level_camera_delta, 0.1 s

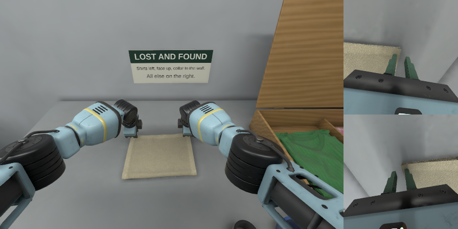R 70 573 553, -2 92 39, 1 39 -92, 22. L -179 573 539, -1 94 33, -1 -33 94, 22. Base. Head 0 40. Camera 604, 0 64 77, 100 0 0

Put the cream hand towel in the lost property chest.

R500501503502500499500 L499500510503500500500 E500501
